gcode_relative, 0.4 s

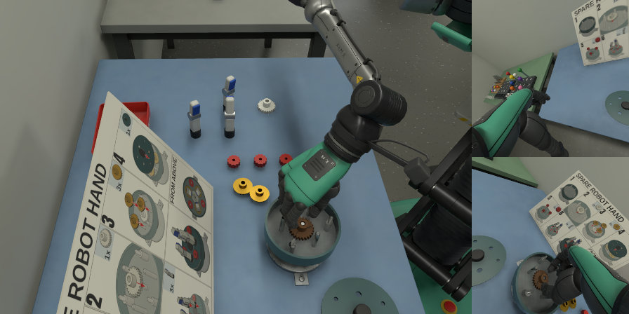R 529 -166 101, 0 0 -100, 99 -17 0, 14, tips 15 27 124, 15 67 125, 6 44 74, -10 40 66, -22 39 60. L 542 178 241, 0 0 -100, -100 0 0, 96, tips 15 12 123, 21 -106 124, 4 -106 125, -12 -107 122, -28 -104 102. Base. Camera 849 8 686, -42 -46 -78, -75 66 2

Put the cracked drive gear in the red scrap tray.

T1 G91 G1 X-0.4 Y0.2 Z-15.6 A0.0 B0.0 C0.0 S8.2
T1 M100 (thumb) 0.0 3.9 0.0
T1 M100 (index) 0.4 -4.0 -0.2
